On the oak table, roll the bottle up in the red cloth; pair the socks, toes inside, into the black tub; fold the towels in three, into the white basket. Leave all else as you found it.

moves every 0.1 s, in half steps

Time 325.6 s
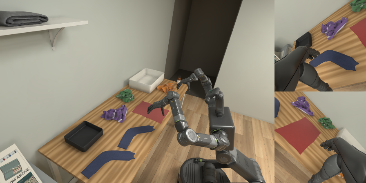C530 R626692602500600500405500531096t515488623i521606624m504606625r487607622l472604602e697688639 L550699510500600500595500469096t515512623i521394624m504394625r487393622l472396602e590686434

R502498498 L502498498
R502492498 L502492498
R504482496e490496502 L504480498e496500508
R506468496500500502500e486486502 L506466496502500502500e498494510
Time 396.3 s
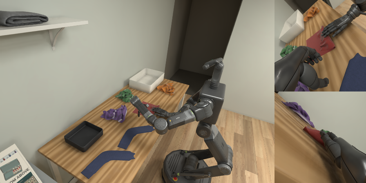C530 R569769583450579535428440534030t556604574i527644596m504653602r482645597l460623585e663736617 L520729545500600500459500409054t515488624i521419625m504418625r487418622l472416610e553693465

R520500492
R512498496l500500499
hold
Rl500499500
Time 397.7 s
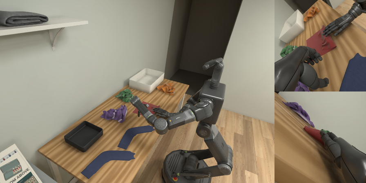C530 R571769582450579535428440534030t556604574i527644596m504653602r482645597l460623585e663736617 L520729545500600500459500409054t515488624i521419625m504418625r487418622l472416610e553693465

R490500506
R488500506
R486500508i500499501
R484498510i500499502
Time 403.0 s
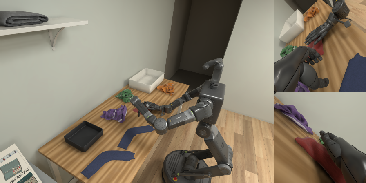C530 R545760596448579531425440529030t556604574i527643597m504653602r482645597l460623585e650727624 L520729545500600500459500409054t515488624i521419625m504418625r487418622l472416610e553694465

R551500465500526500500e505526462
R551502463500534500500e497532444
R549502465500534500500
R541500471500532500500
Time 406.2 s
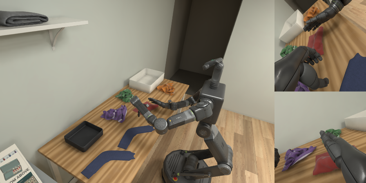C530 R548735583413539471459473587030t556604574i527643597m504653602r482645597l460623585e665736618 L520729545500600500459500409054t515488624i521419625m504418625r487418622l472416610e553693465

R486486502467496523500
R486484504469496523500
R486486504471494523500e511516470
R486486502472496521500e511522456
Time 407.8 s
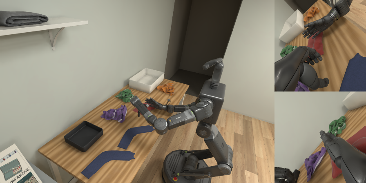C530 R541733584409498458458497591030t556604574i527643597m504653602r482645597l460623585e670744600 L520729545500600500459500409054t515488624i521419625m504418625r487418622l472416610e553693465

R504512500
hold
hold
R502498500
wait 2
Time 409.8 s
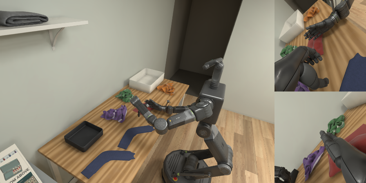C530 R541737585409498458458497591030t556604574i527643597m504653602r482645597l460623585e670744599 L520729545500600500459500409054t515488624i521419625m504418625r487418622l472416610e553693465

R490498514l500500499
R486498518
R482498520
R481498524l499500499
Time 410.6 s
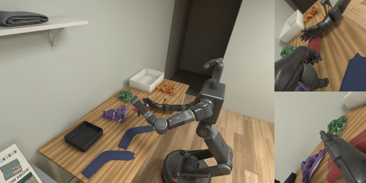C530 R533737593409498458458497591030t556604574i527643597m504653602r482645597l460623584e664743600 L520729545500600500459500409054t515488624i521419625m504418625r487418622l472416610e553693465

R477498529e478498492
R475498531e476496491
R477496529e476496489
R479496528e476494489
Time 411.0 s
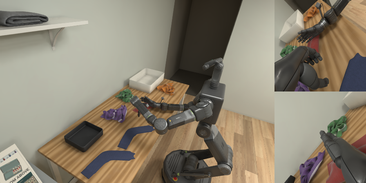C530 R528737598409498458458497591030t556604574i527643597m504653602r482645597l460623585e659742598 L520729545500600500459500409054t515488624i521419625m504418625r487418622l472416610e553693465

R481496526e478494488
R481496524e476496487
R482500522e478496484
R484498518e480496484
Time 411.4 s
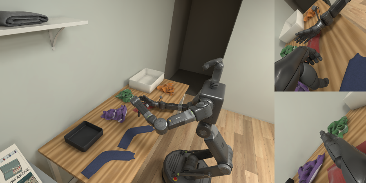C530 R524737603409498458458497591030t556604574i527643597m504653602r482645597l460623585e655741596 L520729545500600500459500409054t515488624i521419625m504418625r487418622l472416610e553694465

R488498516e484496486
hold
hold
hold
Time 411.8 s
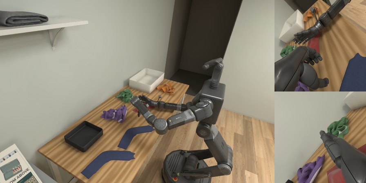C530 R522737605409498458458497591030t556604574i527643597m504653602r482645597l460623585e653741594 L520729545500600500459500409054t515488624i521419625m504418625r487418622l472416610e553693465

R504488500
R504482498
R506478498
R510482494
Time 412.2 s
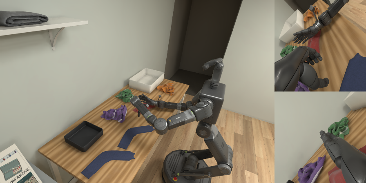C530 R522735605409498458458497591030t556604574i527643597m504653602r482645597l460623585e654740598 L520729545500600500459500409054t515488624i521419625m504418625r487418622l472416610e553693465

R520486484e516506502
R531492469e528514479
R545498453e541520465
R553498445e549520467
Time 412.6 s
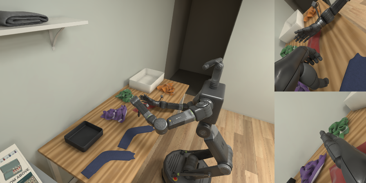C530 R527733599409499458458497591030t556604574i527643597m504653602r482645597l460623585e659742597 L520729545500600500459500409054t515488624i521419625m504418625r487418622l472416610e553693465

R553498445
R545498453
R531502467500498502500
R522506480
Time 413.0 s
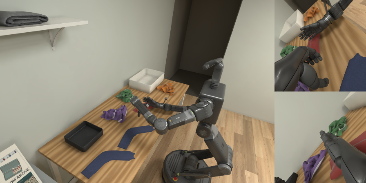C530 R536733590409499458458497591030t556604574i527643597m504653602r482645597l460623585e666745591 L520729545500600500459500409054t515488624i521419625m504418625r487418622l472416610e553693465

R514510490
R510512492
R506512498
R504510500
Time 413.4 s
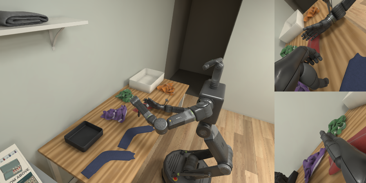C530 R537736588409498458458497591030t556604574i527643597m504653602r482645597l460623585e668746586 L520729545500600500459500409054t515488624i521419625m504418625r487418622l472416610e553693465

R504510502
R502508500
Re500500500
hold
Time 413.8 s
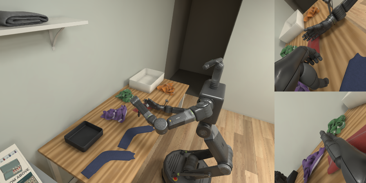C530 R537737588409498458458496591030t556604574i527643597m504653602r482645597l462623585e668746584 L520729545500600500459500409054t515488624i521419625m504418625r487418622l472416610e553693465

Rl498500500
hold
Rl497500500
R500500504
R494500510l496499499
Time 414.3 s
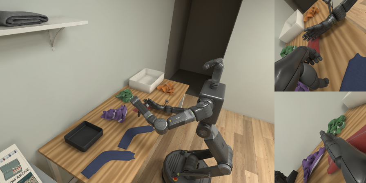C530 R537738588409498458458496590030t556604574i527643597m504653602r482645597l462623585e668746585 L520729545500600500459500409054t515488624i521419625m504418625r487418622l472416610e553693465

R488500516
R484500520l496500498
R480502522l496500499
R479502524l496499500
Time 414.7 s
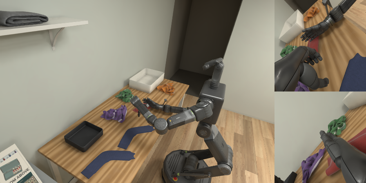C530 R535737592409498458458495591030t556604574i527643597m504653602r482645597l461623584e665745586 L520729545500600500459500409054t515488624i521419625m504418625r487418622l472416610e553693465

R477504527
R477504529l495500501
R477504529
R477504529l495499501e474494493
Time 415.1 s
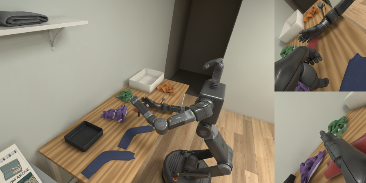C530 R530737597409499458458495591030t556604574i527643597m504653602r482645597l461624584e660744587 L520729545500600500459500409054t515488624i521419625m504418625r487418622l472416610e553693465

R479504524l495498501e474494491
R480504522e476494493
R481504524e474492495
R479504526e474490491
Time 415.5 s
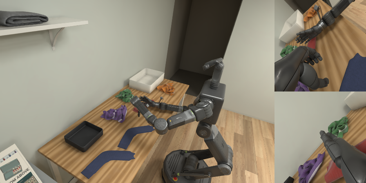C530 R525737601409499458458495590030t556604574i527643597m504653602r482645597l460623585e656742588 L520729545500600500459500409054t515488624i521419625m504418625r487418622l472416610e553693465

R479504526
R479504524
R479504524l497499501e472490489
R481504526l498499501e472488493
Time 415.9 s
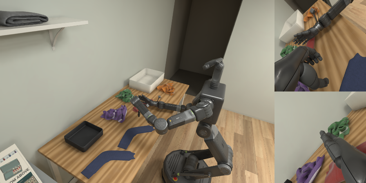C530 R521737606409500458458495590030t556604574i527643597m504653602r482645597l458623585e650740588 L520729545500600500459500409054t515488624i521419625m504418625r487418622l472416610e553693465

R481504526e472488495
R481504526
R481504524l499500500
R482504520l500500499
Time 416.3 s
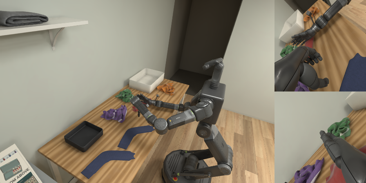C530 R516737611409500457458495590030t556604574i527643597m504653602r482645597l458622586e645738590 L520729545500600500459500409054t515488624i521419625m504418625r487418622l472416610e553693465

R484504520l501500500
R486504518
R488504518l502501500
R490504514
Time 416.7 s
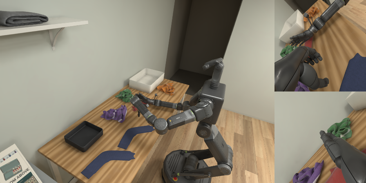C530 R513738614409500458458496590030t556604574i527643597m504653602r482645597l459622585e641735591 L520729545500600500459500409054t515488624i521419625m504418625r487418622l472416610e553693465

R494504510e486492496
hold
Rl500500499
R504502502
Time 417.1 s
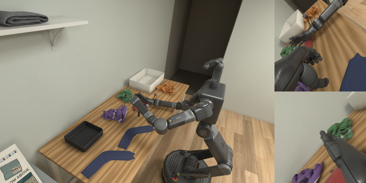C530 R512738615410500457457496590030t556604574i527643597m504653602r482645597l460623586e639734592 L520729545500600500459500409054t515488624i521419625m504418625r487418622l472416610e553693465

Rl500500499
hold
R500502506
R496502510
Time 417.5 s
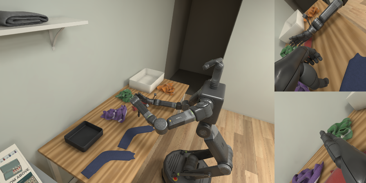C530 R511738616410500457457496590030t556604574i527643597m504653602r482645597l460623585e639734592 L520729545500600500459500409054t515488624i521419625m504418625r487418622l472416610e553693465

R492502514
R488502516
R486502518
R484500520e474480507
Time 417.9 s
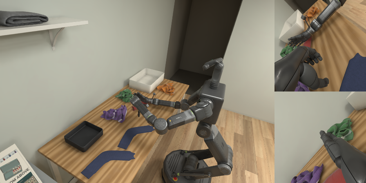C530 R509738619410500457457496590030t556604574i527643597m504653602r482645597l460623585e635731593 L520729545500600500459500409054t515488624i521419625m504418625r487418622l472416610e553693465

R484500520e474480511
R484500522e474478511
R486498520e472476507
R486498516e474476507
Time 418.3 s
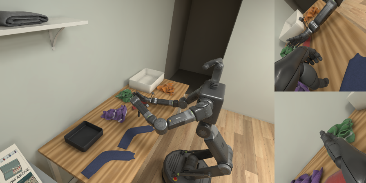C530 R505738623410499457457496590030t556604574i527643597m504653602r482645597l460623585e631728595 L520729545500600500459500409054t515488624i521419625m504418625r487418622l472416610e553694465

R488498512e478478506
R492498512e482482508
hold
R500498504
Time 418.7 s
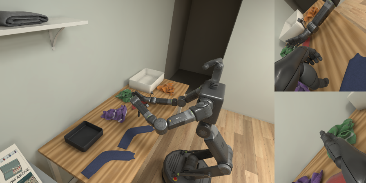C530 R503738625410499457457497590030t556604574i527643597m504653602r482645597l460623585e628724597 L520729545500600500459500409054t515488624i521419625m504418625r487418622l472416610e553693465

hold
hold
hold
R506490500
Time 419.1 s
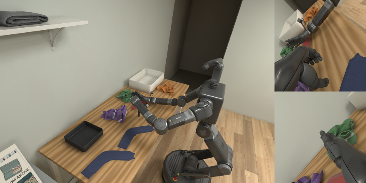C530 R503738625410499457457497590030t556604574i527643597m504653602r482645597l460623585e627724597 L520729545500600500459500409054t515488624i521419625m504418625r487418622l472416610e553693465

R506482500
R506474502
R504468502
R506466500
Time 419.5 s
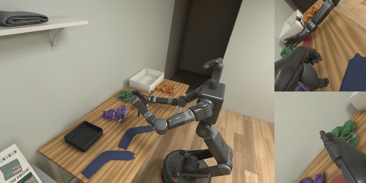C530 R503734625409498458458497591030t556604574i527643597m504653602r482645597l460623585e629725598 L520729545500600500459500409054t515488624i521419625m504418625r487418622l472416610e553693465

R508466498
R514466494
R522466490
R532464479
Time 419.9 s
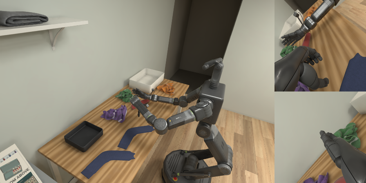C530 R505728624409498458458497591030t556604574i527643597m504653602r482645597l460623585e634728602 L520729545500600500459500409054t515488624i521419625m504418625r487418622l472416610e553693465

R537462475
R537466473
R533472477e532516509
R522482486
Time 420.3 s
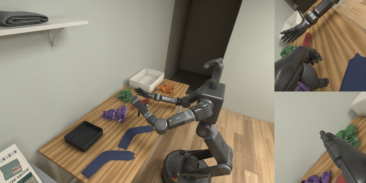C530 R512722619409498458458497591030t556604574i527643597m504653602r482645597l460623585e642732606 L520729545500600500459500409054t515488624i521419625m504418625r487418622l472416610e553693465

hold
hold
hold
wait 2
R504496504
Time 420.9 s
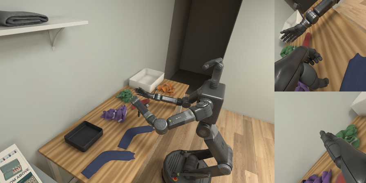C530 R512722618409498458458497591030t556604574i527643597m504653602r482645597l460623585e643733605 L520729545500600500459500409054t515488624i521419625m504418625r487418622l472416610e553693465

hold
hold
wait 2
Rt510493504i499495505m500498502r500500501
Rt522468521i497486514m500487511r501495506l501499502
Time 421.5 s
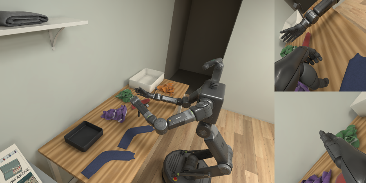C530 R513721619410498457458497590031t561601576i526641600m504652604r482645597l460623585e643732606 L520729545500600500459500409054t515488624i521419625m504418625r487418622l472416610e553693465

Rt514437539i495471523m500470519r503487512l503497505
Rt480414546i496470521m500466518r504472520l507491511
Rt442412531i497479512m500467511r504475516l510484515
Rt449441513i499487506m500480505l508488511
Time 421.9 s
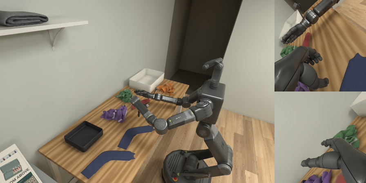C530 R512721619410498457458497590089t539507626i521610622m504612624r486618618l468611597e643732606 L520729545500600500459500409054t515488624i521419625m504418625r487418622l472416610e553693465

Rt465469499r502486505
Rl502495503
Rt493496498
Rr500498501l502497502
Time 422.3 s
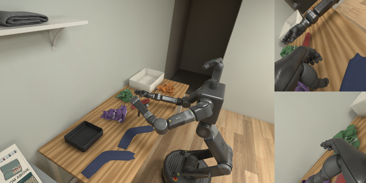C530 R513721619410498458458497590096t517489623i521606624m504607625r488607621l471605601e643732606 L520729545500600500459500409054t515488624i521419625m504418625r487418622l472416610e553693465

R506494502506498498500t498499500l501498502
R508492504514496494500
R512490506520494492500l500501500
R514490506522492490500
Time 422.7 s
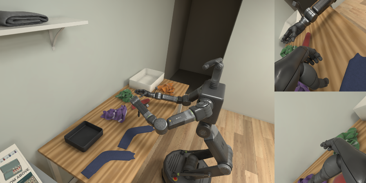C530 R514721619411506455455490589096t515488623i521605624m504607625r488607622l472604603e644731612 L520729545500600500459500409054t515488624i521419625m504418625r487418622l472416610e553693465

R514490506526492487500
R514488506528492487500
R514488506532492487500
R516486506534490485500
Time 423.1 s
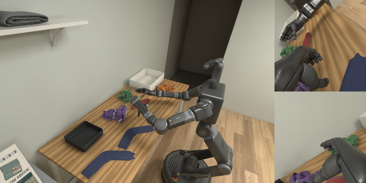C530 R516720620414522453449478583096t515488623i521605624m504607625r488607622l472604603e647724625 L520729545500600500459500409054t515488624i521419625m504418625r487418622l472416610e553693465

R516486506536490483500
R518486506536490483500
R520486504536492483500e504426568
R520486506538492481500e501420562
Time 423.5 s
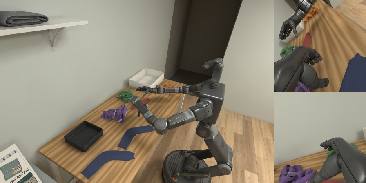C530 R519718621421542456441466574096t515488623i521605624m504607625r488607622l472604603e649713638 L520729545500600500459500409054t515488624i521419625m504418625r487418622l472416610e553693465

R520486506538492481500e499418556
R520486506538490481500e499422546
R520486504538490481500e497422540
R522486504538490481500
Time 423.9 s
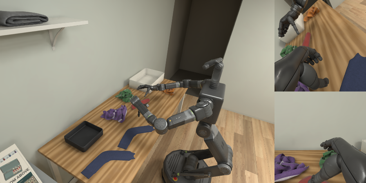C530 R523717622429562465433457560096t515488623i521605624m504607625r488607622l472604603e649698648 L520729545500600500459500409054t515488624i521419625m504418625r487418622l472416610e553693465

R522486504538490481500
R524488505536490481500
R524488505534488481500
R526490505532488483500
